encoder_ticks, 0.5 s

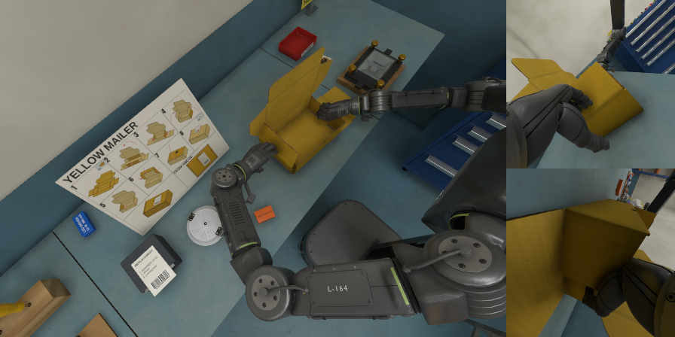R joints 18 44 -50 106 18 -18 -47, 528 -119 46, 88 -3 -47, 3 100 -1, 0, tips 14 33 90, 16 44 92, 6 38 52, -9 36 47, -18 35 42. L joints 47 52 -63 77 138 -62 -94, 497 185 89, 2 -50 -87, -5 87 -50, 64, tips 13 -2 105, 17 -77 106, 4 -79 105, -10 -79 102, -23 -80 90. Torso joints 730. Base. Camera 287 425 800, 29 -24 -93, -69 -72 -3
2255,2545,1483,3255,2250,1839,1519,0,14,33,90,16,44,92,6,38,52,-9,36,47,-18,35,42,2579,2639,1330,2928,3615,1342,982,64,13,-2,105,17,-77,106,4,-79,105,-10,-79,102,-23,-80,90,730,0,0,2048

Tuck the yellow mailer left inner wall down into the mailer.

2219,2527,1507,3236,2204,1880,1510,0,19,56,70,22,21,70,6,38,52,-9,36,46,-18,35,42,2592,2586,1312,2931,3586,1364,1005,66,13,1,104,17,-79,105,4,-79,105,-10,-79,102,-23,-81,90,730,0,0,2048
